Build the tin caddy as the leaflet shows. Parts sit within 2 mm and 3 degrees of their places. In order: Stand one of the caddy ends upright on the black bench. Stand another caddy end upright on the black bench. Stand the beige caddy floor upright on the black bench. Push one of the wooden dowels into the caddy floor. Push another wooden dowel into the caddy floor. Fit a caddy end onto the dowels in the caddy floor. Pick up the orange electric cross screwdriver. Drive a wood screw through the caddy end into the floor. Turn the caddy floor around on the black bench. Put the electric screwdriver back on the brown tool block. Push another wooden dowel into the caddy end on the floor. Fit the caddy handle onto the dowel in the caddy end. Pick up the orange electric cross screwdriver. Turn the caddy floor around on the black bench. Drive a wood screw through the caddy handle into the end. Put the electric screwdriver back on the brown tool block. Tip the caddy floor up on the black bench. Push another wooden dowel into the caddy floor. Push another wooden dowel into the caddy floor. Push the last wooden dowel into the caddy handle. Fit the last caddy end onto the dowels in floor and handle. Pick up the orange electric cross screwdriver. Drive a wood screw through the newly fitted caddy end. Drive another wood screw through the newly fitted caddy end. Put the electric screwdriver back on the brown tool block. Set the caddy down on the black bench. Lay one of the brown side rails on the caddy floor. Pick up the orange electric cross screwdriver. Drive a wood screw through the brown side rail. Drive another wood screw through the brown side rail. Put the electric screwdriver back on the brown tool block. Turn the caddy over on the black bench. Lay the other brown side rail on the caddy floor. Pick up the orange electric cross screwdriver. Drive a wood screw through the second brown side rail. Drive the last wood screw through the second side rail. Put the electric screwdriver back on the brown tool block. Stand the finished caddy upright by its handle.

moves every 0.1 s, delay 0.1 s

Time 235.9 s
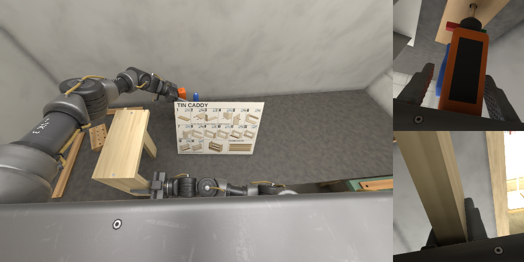C558 R434649279400500500500500400018e565640264 L483648398573566520474501596066e414575327

R500478504506500499500e503496512 L461464488
R501478509516500497500 L451463485499498501460e442471487
R503486516526500494500 L444474484497494503460e444473481
R505493522531500493500 L439491483495491505460
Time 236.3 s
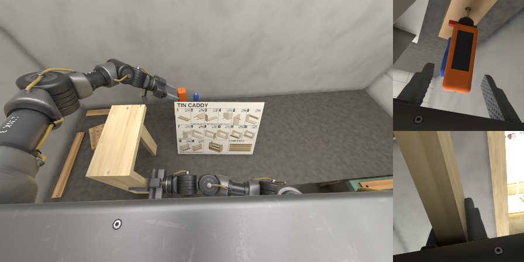C558 R435642282400505501500511401018e567637271 L467635394572566521471501596066e393565322

R507497525532500492500 L436505483494488507460
R507498525532500491500 L434513483493485508467
R507498525531500491500 L433516483492484509500
R506498525530501491500 L433516482492484509500
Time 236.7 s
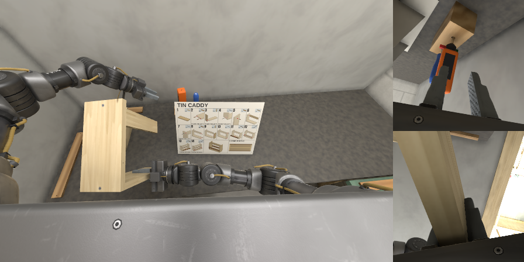C558 R438642291402518505505552415018e569633282 L441638388560575527454505589017e376562312

R506498525530501491500 L433516482492484509500e473494477
R507497526530501492500 L433518482492484509500e477494480
R507496526529500492500 L433518483493485509500e480496481
R507496526529500492500 L434520482493485508500e483498484
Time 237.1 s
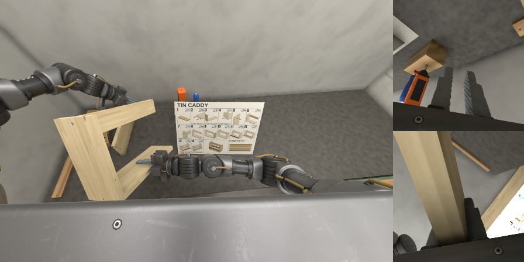C558 R440642302405528516515581444018e570628290 L414644382544584530435507576017e366560304

R507497526529500491500 L433521482493484508500e485501484
R507496526528501492500e500490514 L436525482493485508500
R507496526528501492500e500491513 L439530482493486508500
R507495526529500492500e500493510 L441534484493486508500
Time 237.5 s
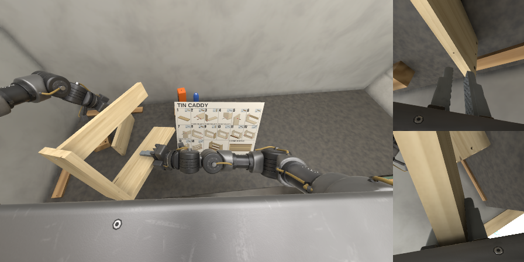C558 R443641313410533529529594482018e570624296 L388654375528591529420505560017e361562299

R507496526528500492500 L442537484493486508500
R507495526528501492500 L448534486494488507500
R507495525528501492500 L459527488496490506500
R506494525528500492500 L475516492497494504500
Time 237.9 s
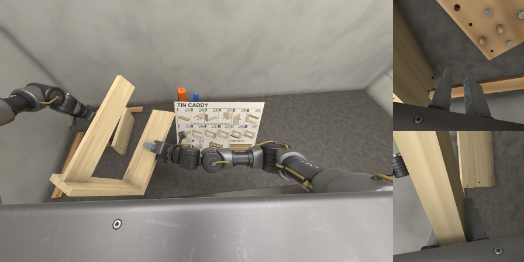C558 R446640323416531544544587522018e569622298 L365668369514596525410502544017e363568299

R507494525528500493500 L489507496
R507494525527500493500 L498501499500499501500
R507494525527501493500e497492509
R506493525527501492500e496491510
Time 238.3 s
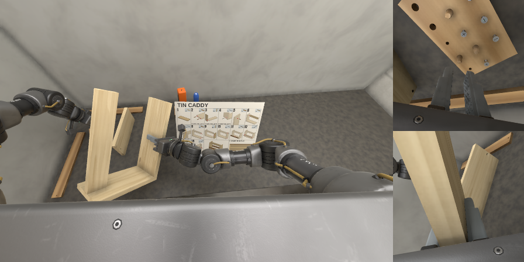C558 R448638334419522555555563555018e568620301 L361671368511597524409500541017e363570299

R506493524527500492500
R506494524527500492500
R507494524527500492500 L501499500
R506497521524501493500
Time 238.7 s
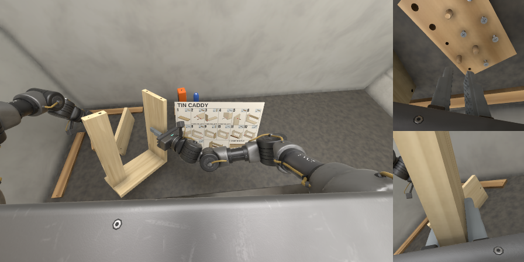C558 R451636344422509562562525575018e567617304 L361671368510597524409500540017e364570299

R505502517519500495500
R502509509510500498500
R501512504503500500500
R500511500
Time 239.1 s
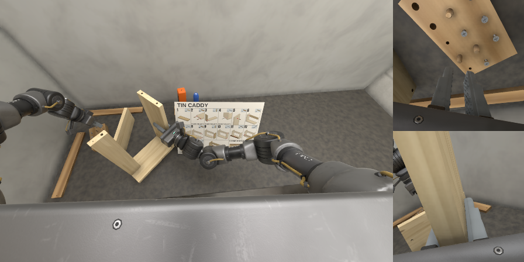C558 R452638350422500563563499578018e564617304 L361671368510597524409500540017e363570299

hold
R501500499
hold
hold
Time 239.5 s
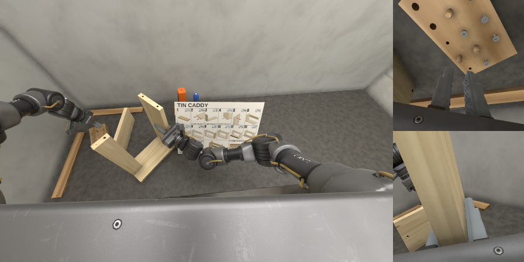C558 R452641350422500563563499578018e564618304 L361671368510597524409500540017e363570299

R500498499497500502500
hold
hold
R501498500
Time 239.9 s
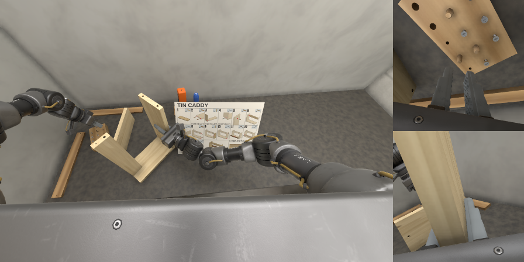C558 R452641350422501563563500578018e564618304 L361671368510597524409500540017e363570299

hold
R501498500
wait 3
R501501500
R500504500
R500506500
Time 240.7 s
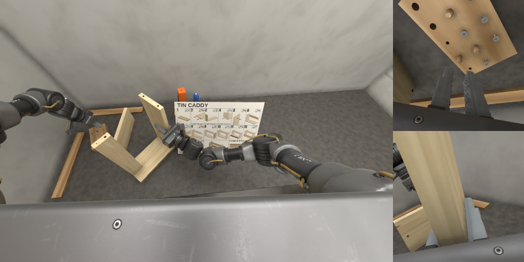C558 R453642350422500563563500578018e564618303 L361671368510597524409500540017e363570299

R500506499
R500505499
R500503499
R500501499
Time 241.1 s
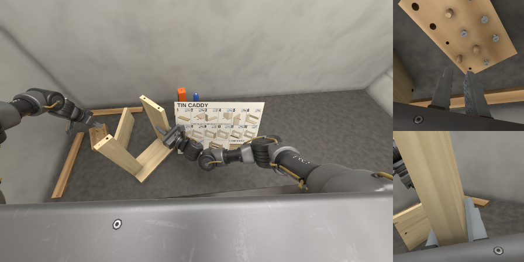C558 R452645350422501563563501578018e563619302 L361671368510597524409500540017e363570299

hold
hold
L500505500
L501510500
L501514499
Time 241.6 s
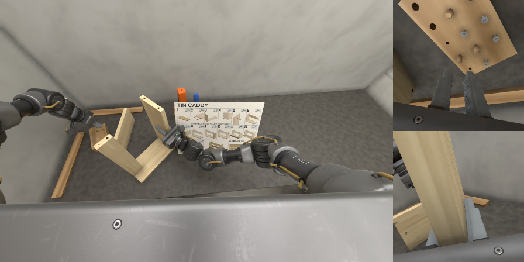C558 R452645350422501563563501578018e563619302 L361672368510597524409500541017e364571300

L501516499
L500514500
L500511500
hold
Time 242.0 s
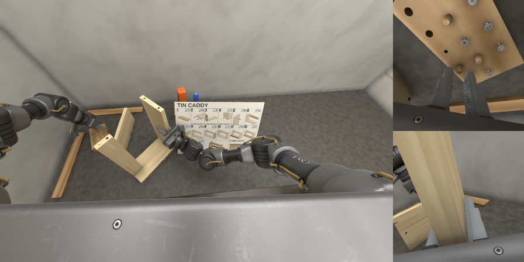C558 R452645350422501563563500578018e563619302 L361678368511597524409500541017e367575301

hold
hold
L501500500500501500483
hold
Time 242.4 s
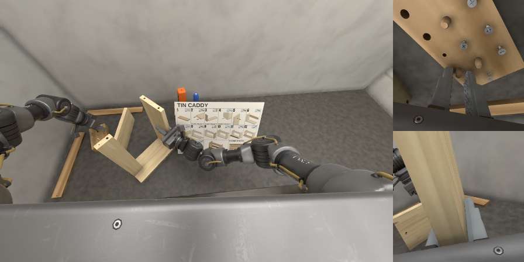C558 R452645350422501563563500578018e563619302 L361679368511597524409500541017e367576301

hold
hold
L500499499
hold
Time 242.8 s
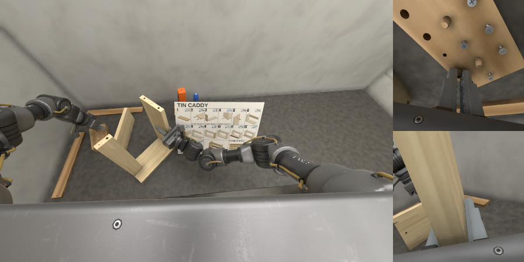C558 R452645350422501563563500578018e563619302 L361679368511597524409500541006e367576301

hold
hold
L500494500
L501487500
L505476499500501500500
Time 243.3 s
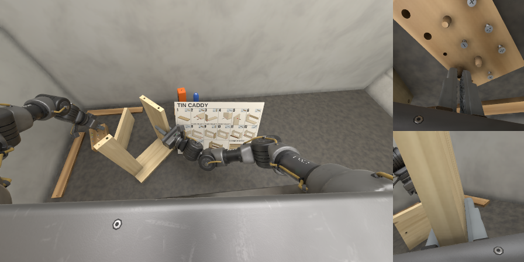C558 R452645350422501563563500578018e563619302 L361676368511597524409500541006e366574300

L512468497500504500500
L525460494500509500500e482468489
L538457491499514500500e485467490
L545455489499516500500e488469492
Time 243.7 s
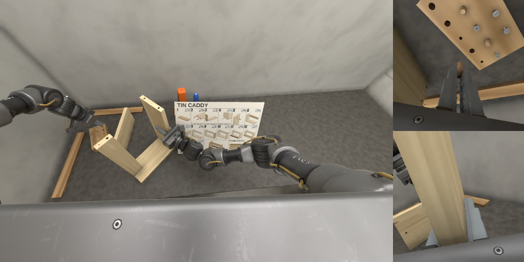C558 R452645350422501563563500578018e563619303 L370662366513596523414499551006e359563296

L547455489499517499500e492472494
L548455489500517499500
L548455489500517499500
L549455488499518500500
